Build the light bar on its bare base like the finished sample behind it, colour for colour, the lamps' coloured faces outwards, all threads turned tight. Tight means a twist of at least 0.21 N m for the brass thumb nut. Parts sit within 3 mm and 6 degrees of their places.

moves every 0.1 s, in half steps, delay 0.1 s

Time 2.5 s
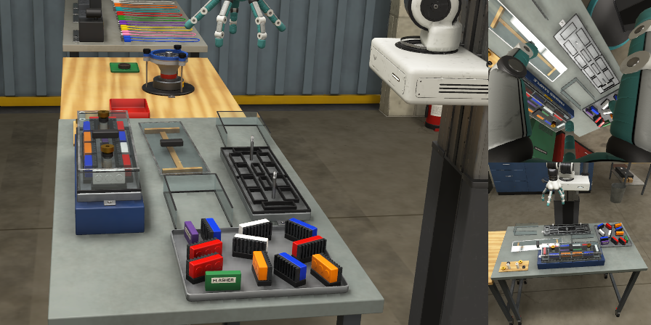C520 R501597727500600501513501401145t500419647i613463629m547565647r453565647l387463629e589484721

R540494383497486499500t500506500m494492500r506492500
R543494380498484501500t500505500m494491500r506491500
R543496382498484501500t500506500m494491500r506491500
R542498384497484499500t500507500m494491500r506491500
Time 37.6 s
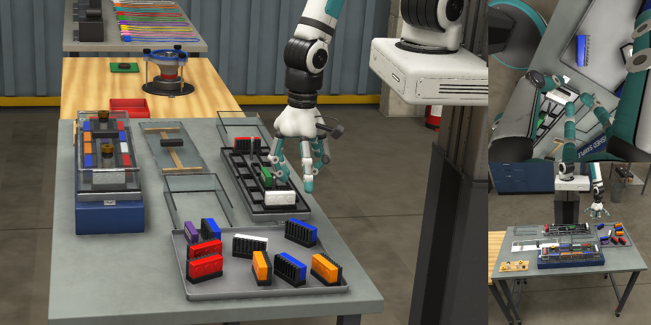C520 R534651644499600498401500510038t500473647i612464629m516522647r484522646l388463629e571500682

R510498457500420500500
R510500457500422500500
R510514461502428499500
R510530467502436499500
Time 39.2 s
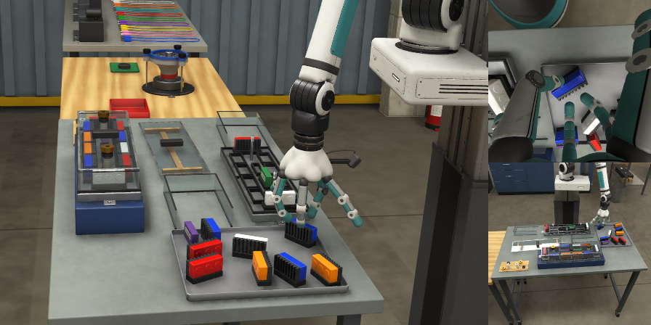C520 R537669630500600500429500430039t500473647i612464629m516522647r484522646l387463629e567514666

R501526502t500509500m495493500r505493500
Rt500506500m497496500r506492500
R502502504m497495500r503496500
Rt500507496i499500501m497495497r502496497l501500502
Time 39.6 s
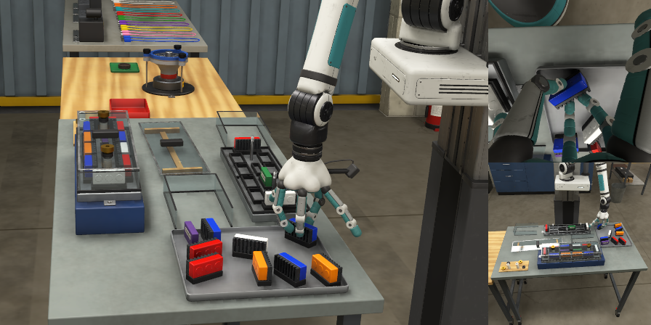C520 R537673630500600500429500429027t500478648i612464629m513518647r487517648l387463629e565518664

Rt500514492i497501503m494491494r505492494l504501504
Rt500519489i494502505m491487491r508488491l506502505
Rt500517490i494502505m492487492l508503507
Ri494502505r507487492l507502505
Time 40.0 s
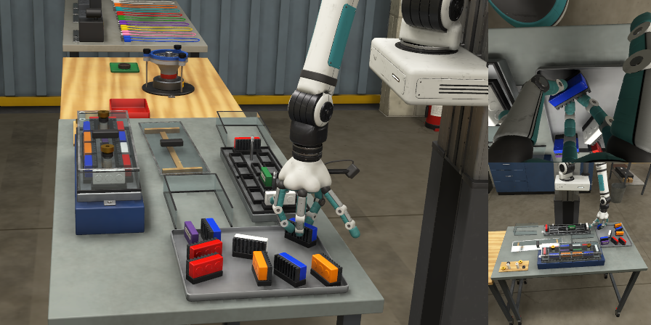C520 R537673630500600500429500429024t500480646i608465633m511517646r489517646l394465635e565518664

R503494501i494502505r507487493l504501503
R503482501i494502504m493487492l502501501
R501464502i494502504r506487493
R498438512500508500500t500517491i493502504m494486493
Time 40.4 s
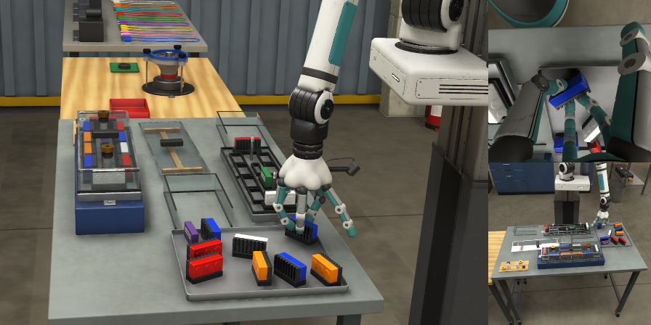C520 R537671630500600500429500429024t500480646i601467638m511517646r489517646l402468641e565517664

R495420524500522500500i493502504l497499498
R486420549499544498500i493502504
R480432571500566496500i494502503
R476450582500576496500i495502503
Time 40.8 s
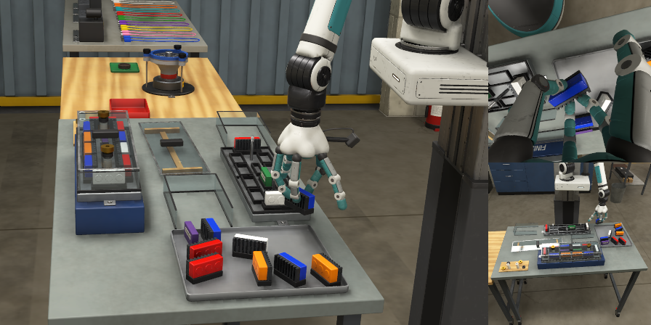C520 R534654639502600499411501455024t500480646i592470643m511517646r488517646l402468642e570504677

R476464582501580497500
R478476581503580497500
R478482581503578497500
R478486581503578497500
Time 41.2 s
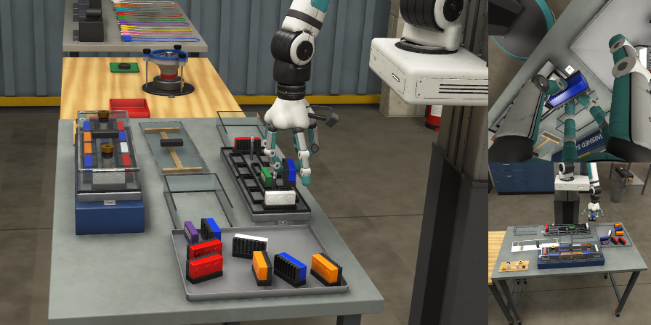C520 R529649654504600499400504506024t500480646i590471645m511517646r488517646l402468641e569499686

R480490580505580496500
R479492578505580496500m495486492r505487493
R477496579505578496500
R477498579505578496500
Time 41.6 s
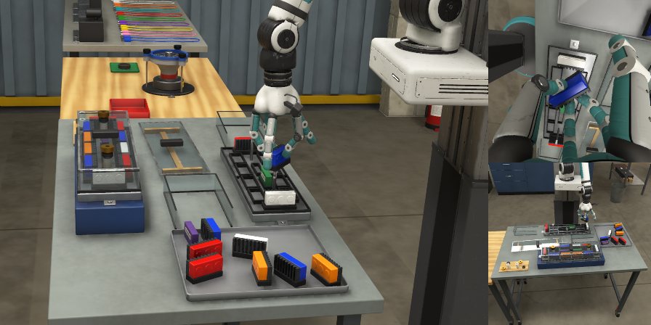C520 R524647671506600499421506561024t500480646i589471645m511516646r488517646l402468641e567497695

R479498578506580498500
R479498578506580498500
R479498578507578495500
R479498578507578495500
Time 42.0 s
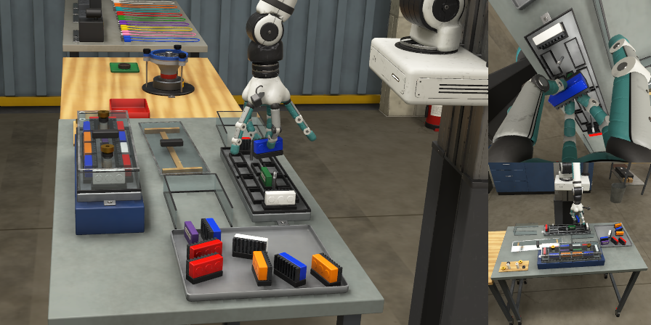C520 R519647688508600498470505595024t500480647i589471645m511516646r488516646l402468641e564497704

R478500577507578497500
R478502577509580496500t500518490m496486493r504487493
R479504578508580494500
R479506578509578496500
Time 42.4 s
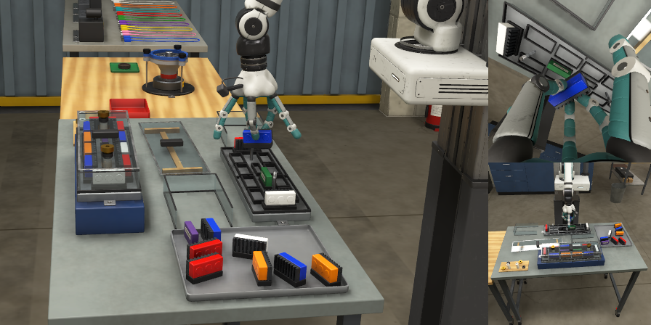C520 R514648704511599497529499596024t500480647i589471645m511516646r488516646l402468641e560498712

R479510578509578496500
R479514578509578496500
R477520579511578495500
R479528574511572495500
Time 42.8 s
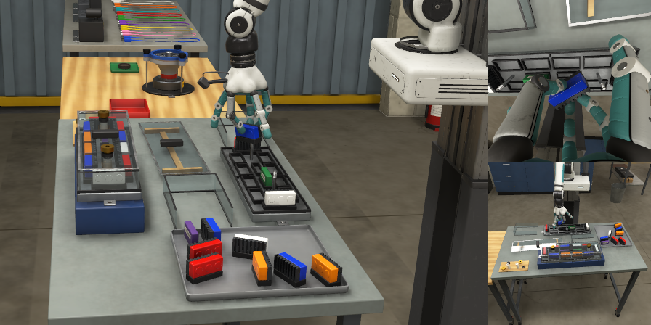C520 R509650721513599497577492563024t500480647i589471645m511516646r488516646l402468641e556501720

R482534566509564496500
R487542551507550497500
R491548536506534498500m497485493r503487494
R497544519502518499500
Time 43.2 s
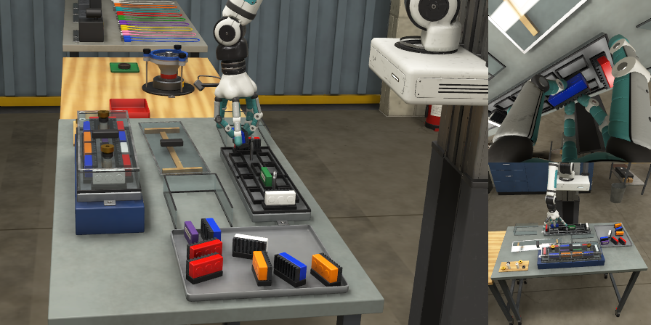C520 R505659734515599497596486524024t500480647i589471645m511516646r488516646l402468641e548508728

R500532506
R503516501
R502502499501500502500
hold
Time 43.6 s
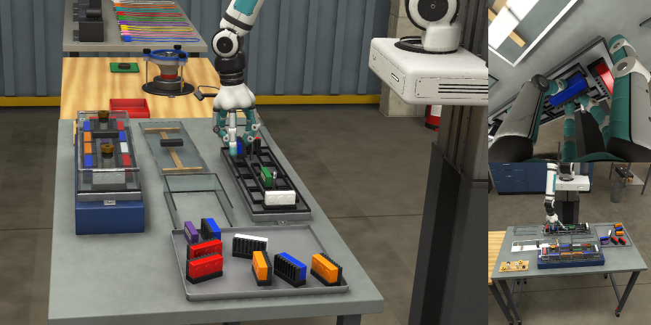C520 R505665736515599496597486519024t500480647i589471645m512516646r488516646l402468641e544514730

hold
R501498502
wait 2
R502500499
hold
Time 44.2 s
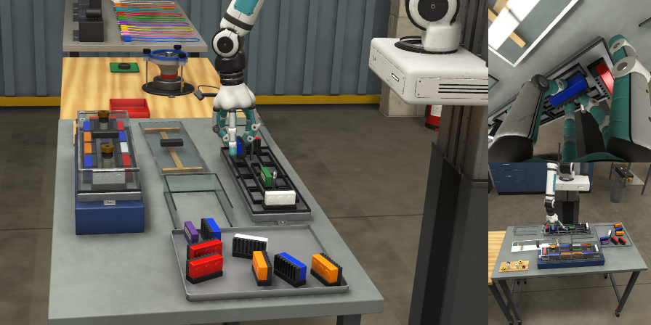C520 R505665736515599496597486519024t500480647i589471645m512516646r488516646l402468641e544513730

Rr502486494
hold
hold
R501496502
R499496503500502500500
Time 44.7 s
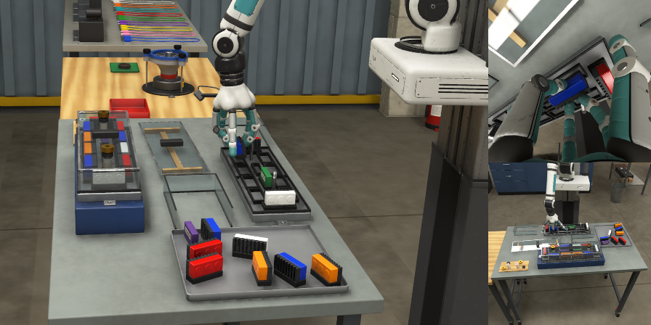C520 R505665736515599496597486519024t500480647i589471645m511516646r488516646l402468641e544514730

R499500503501504502500
R501504502
R501506502
R497504503
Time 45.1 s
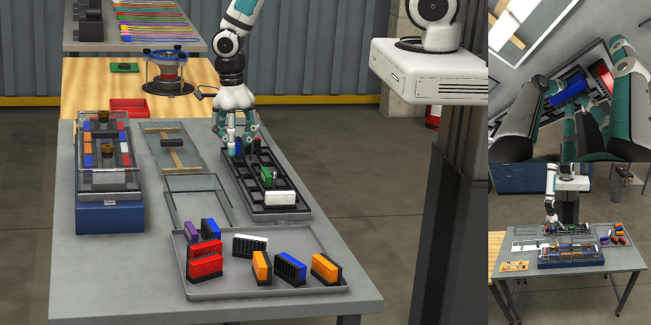C520 R504666736514599497598487517024t500480647i589471645m511516646r488516646l402468641e544514730

R495502504499500503500
R502502504500500511500t500519489m498485493
R507504501503500518500
R509506501506500519500
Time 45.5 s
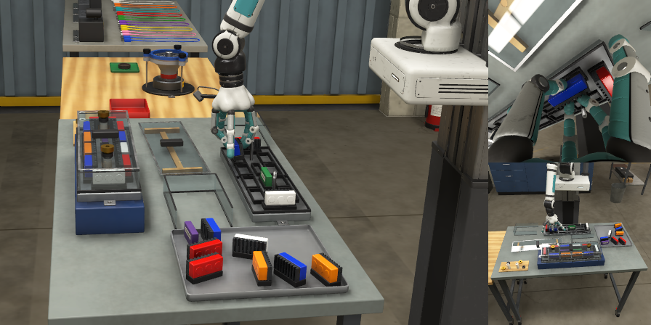C520 R504667736511599496598490517024t500480647i589471645m511516646r487516646l402468641e544514731

R508508499505500517500
R506508500503500512500
R504506500
R504504500
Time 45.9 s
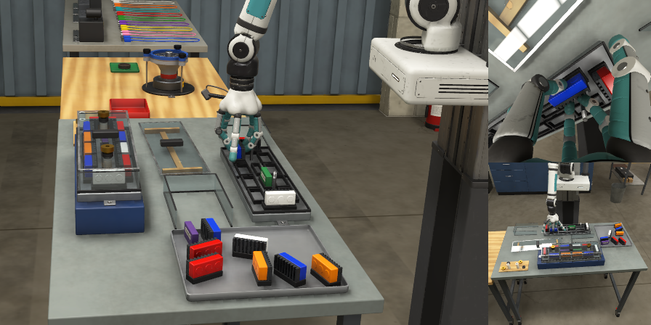C520 R505668736500600500599501517024t500480647i589471645m512516646r488516646l402468641e545512730

R503502501
hold
hold
Rt500515492m496489495r503490496
R501496502t500506497m500495498r501496498l499500500
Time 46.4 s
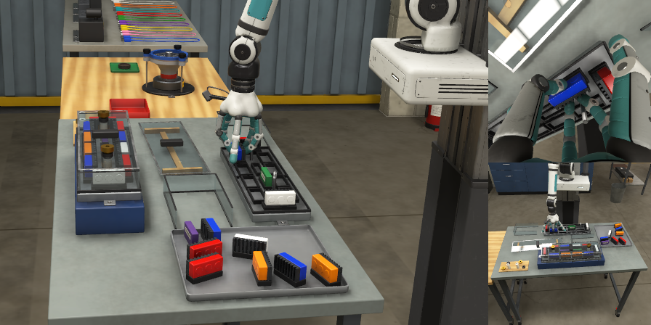C520 R505669736499600500599501517024t500480647i589471645m512516646r488516646l402468641e545512730

Rt500499500m501500500r500500499
Rm501500500r499500500
Rm501500500r499500500
R500498500t500500499m501501499r499501500l501500501
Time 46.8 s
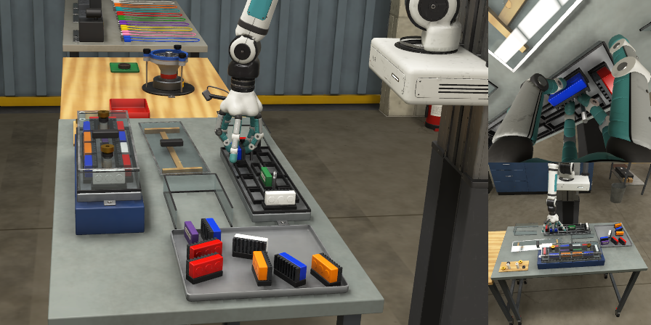C520 R505669736499600500599501517027t500478647i589471645m512517647r488517646l402468641e545512730

Rt500498500m502502500r498502500
R500496500t500496500m503504500r497503500l501500501
R502482499t500497500m503503500
R501464497500498500500t500500499m501500500r499500500
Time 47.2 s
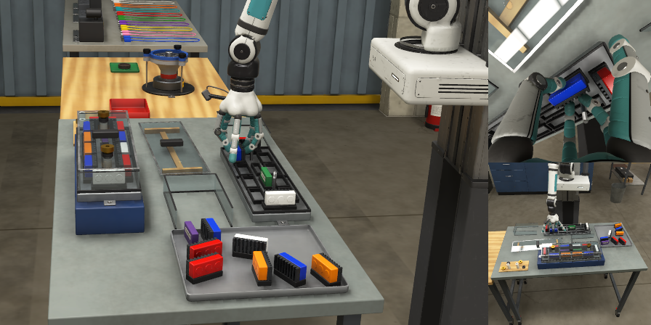C520 R505668736499600500599501517034t500475647i589471645m514520646r485520646l402468642e546511729

R501440487500492500500t500498500i509497495m501501500r499501500l494498496
R498424470500484500500t500498500i514495491l494498496
R494420435499468498500i518494488m501502500l490497492
R489426403501452497500i514495490r500501500l493498495
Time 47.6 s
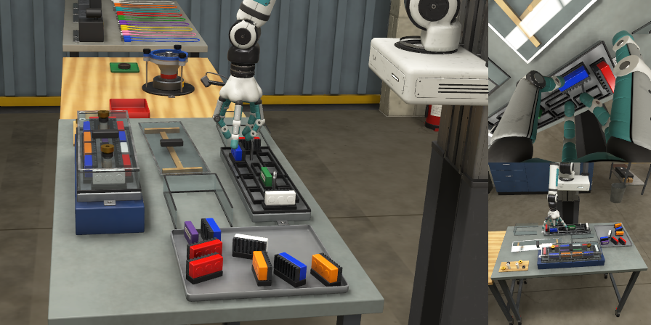C520 R504657732499600500597501523037t500473647i596469641m515521646r484521646l400467640e552504727

R486442380501440497500i510497493l494498495
R484458370501434497500i505498496l493497493
R484472365501434497500i502499498
R484482365499434498500
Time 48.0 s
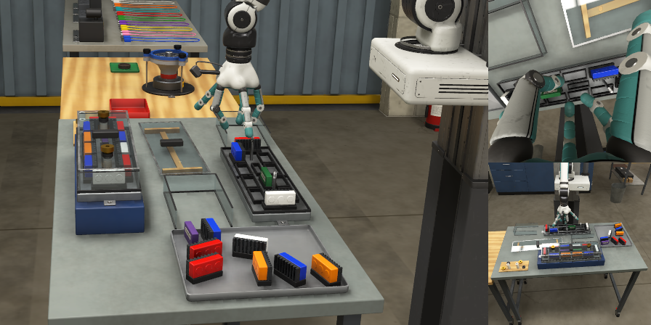C520 R501644708500600501579499561039t500472647i612464630m516522646r484522646l392465633e560498714

R483490364498434496500i501500499l497500498
R483494364498436496500i502499498
R483498362498438496500
R485500363497440497500
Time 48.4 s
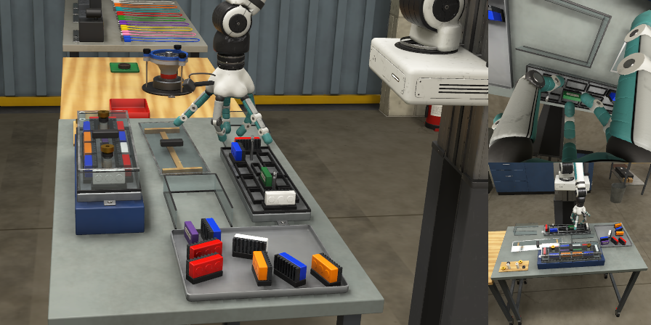C520 R498642678502600503541497591039t500472647i611464631m516522646r484522646l386463628e559501700

R485502363497440497500i501500499
R483502364498442496500
R482508364498444496500
R482514366497446497500
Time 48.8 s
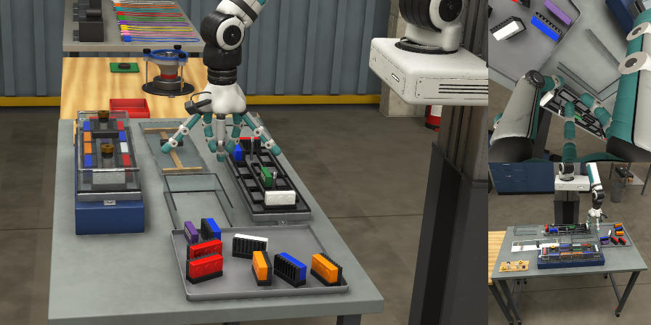C520 R494642648504600504497497600039t500472647i612464630m516522646r484522646l387464629e556510685

R485524367497450497500
R485532372497452497500i502499498
R487546388497458497500
R490558409497466499500
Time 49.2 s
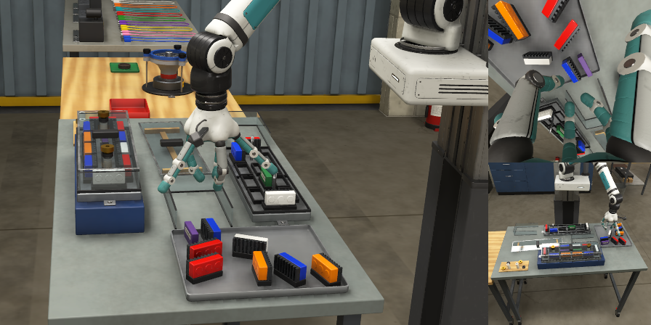C520 R490647618505600504459498591039t500472647i611464631m516522646r484522646l387464629e552526670

R493564442497478499500
R496562469497488499500
R500548489
R501532497
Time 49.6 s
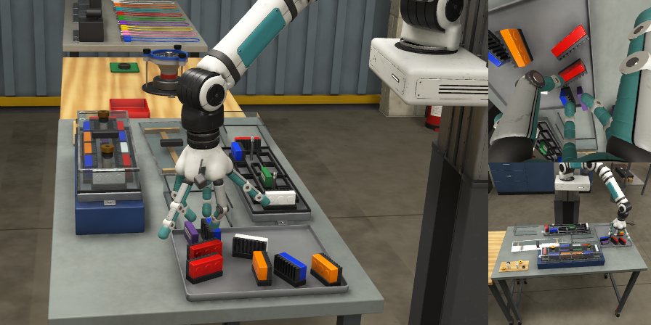C520 R488661604506600505442500582039t500472647i613463629m516522646r484522646l387464629e549545661

R501514502
hold
hold
hold
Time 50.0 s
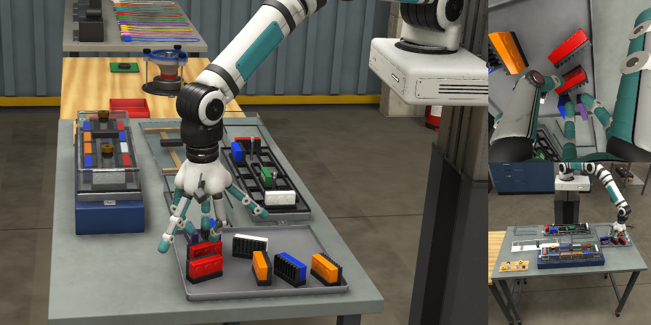C520 R488666603506600504442500582039t500472647i613463629m516522646r484522646l387464629e548549660

hold
R502512504
R503528503
R503532503
R502524504t500502500m499499500r501499500
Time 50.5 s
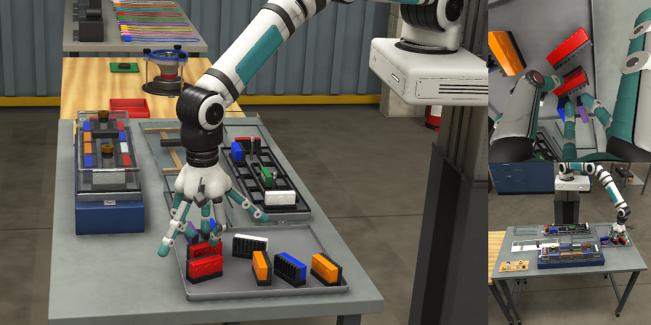C520 R488669603506600504442500582039t500472647i613463629m516522646r484522646l387464629e548551660

R502512504t500505500m497496500r503496500
Rt500509500m495494500r505494500
Rt500506500m494492500r506492500
R503498503t500505500m497496500r503496500
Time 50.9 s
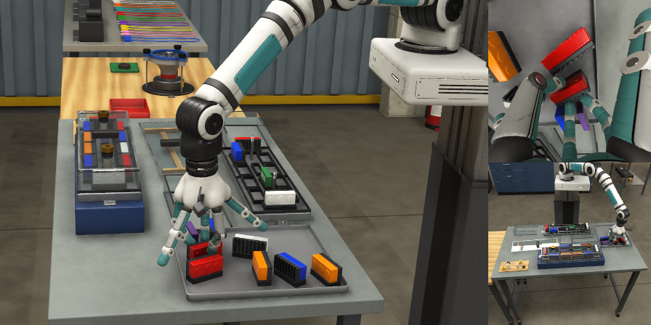C520 R488672603506600504442500582030t500478647i613463629m514519647r487519647l387464629e547554660

Rt500505497i499500500m499498498r501497498l501500500
Rt500512493i497501503m496494495r504493495l503500503
Rt500517490i494502505m493489492r507489492l506501505
R501494502t500517490i494502505m493487492r508487492l506502505
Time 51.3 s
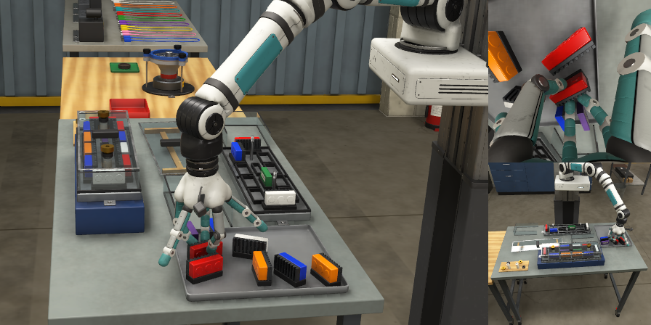C520 R489672603506600504442500582026t500480647i610464631m512518646r488517647l388464630e547554660

R501482502i494502505l506502505
R501466502i494502505l506502505
R504444505i494502505r506487493l506502505
R506424508500498500500i496502503l506502504
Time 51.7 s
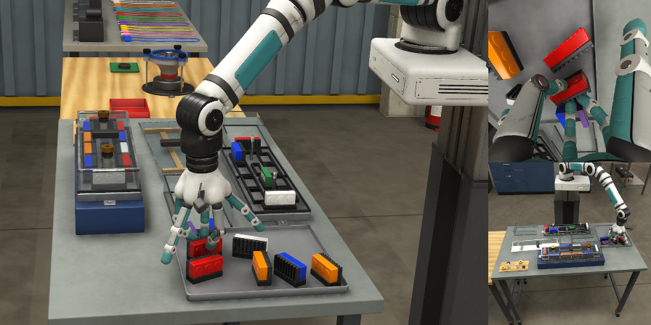C520 R488669603506600504442500582024t500480646i604466637m511517646r489517646l395466636e548551660

R513404521500492500500
R522394536502484499500l504501502
R533398558501472497500i499500501m495487494l505502503
R546412578500462496500i498500501l506502503
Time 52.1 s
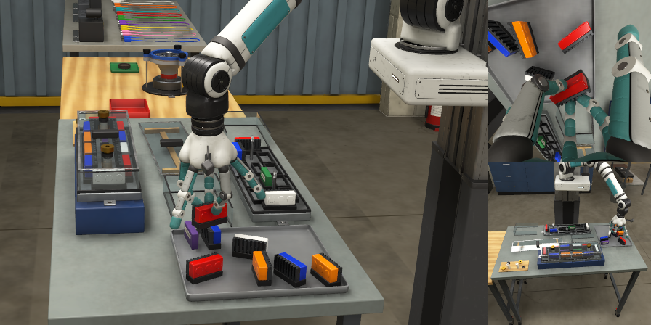C520 R491651607506600505437500578024t500480646i600468640m511517645r489517646l402468641e551534664

R556434596502456495500i499500500l505502503
R562456606503452492500i501500499m494487493r506486493l504501502
R564476610503450492500l504501502
R565488612501450493500
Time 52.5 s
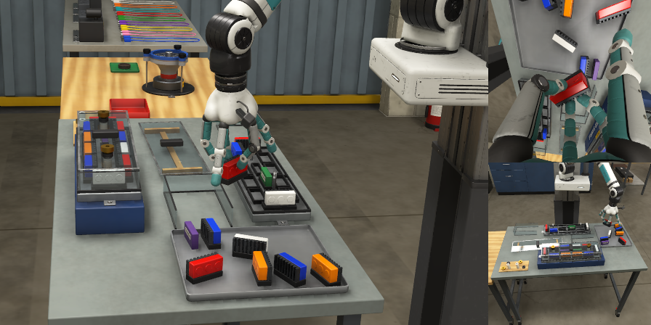C520 R502636626507599507416502555024t500480646i595469643m511517646r489517646l408470644e560512675

R567498613501450493500
R567502613502450490500
R565512612502454490500
R564524610501456493500m495487493r505486492
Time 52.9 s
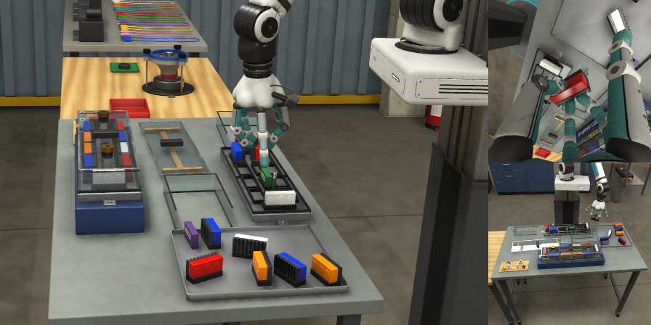C520 R517636653509599511402508516024t500480646i595469643m511517646r489517646l410471645e569498689

R561544602501460493500
R553560590501466493500
R540574568502476495500
R528578547503484497500
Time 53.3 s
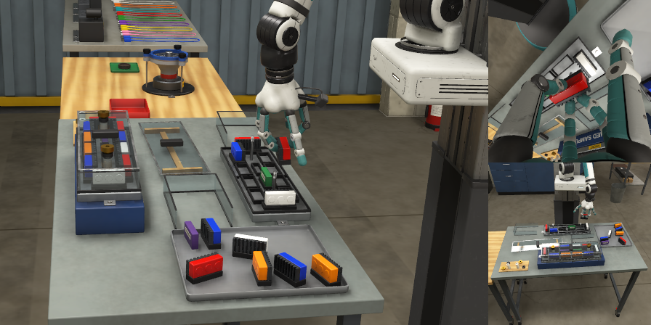C520 R528645672510599514401512490024t500480646i595469643m511517646r489516646l410471645e569497693

R516572528501490497500
R508560514
R504542505
R503528503
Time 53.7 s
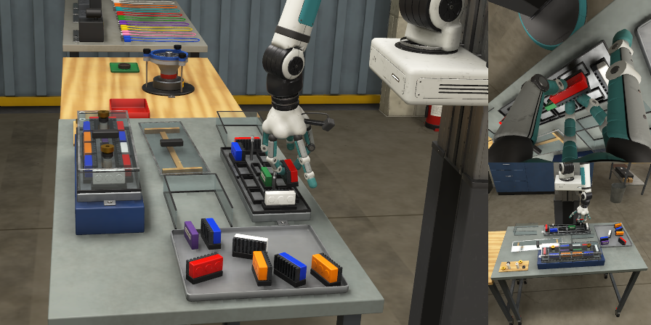C520 R532660679511598515403514482024t500480646i595469643m511517646r489516646l411471645e559505689

R503512503t500517491m496487494r504486493
hold
R501498502
hold
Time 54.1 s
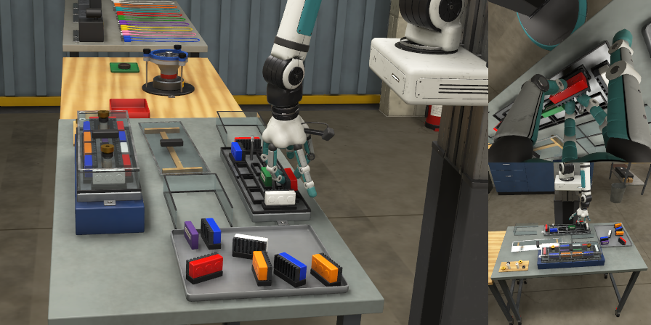C520 R532664679511598515403514482024t500480646i595469643m511516646r489516646l411471645e557507688

hold
R501502502499500498500
R501508502501500497500
R500508500501500497500
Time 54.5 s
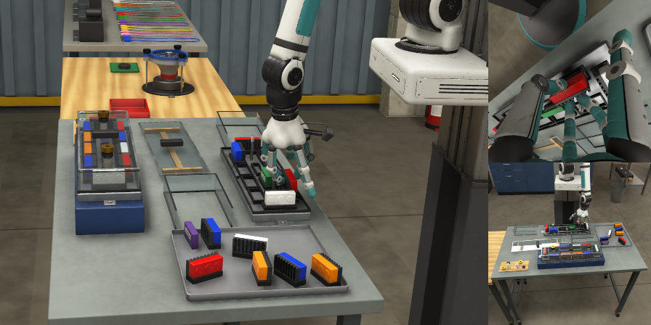C520 R532665679512598515403515482024t500480646i595469643m511516646r489516646l411471645e556508688

R497504497
R497502497
R502502499494500507500
R505502502490500513500
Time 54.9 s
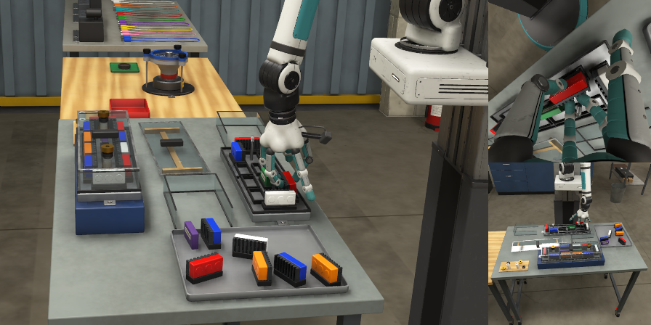C520 R532667678513598516403515482024t500480646i595469643m511516646r489516646l411471645e555510687

R507504506490500517500
R508506508490500517500m497487493r503486493
R507506506491500510500
R504506505
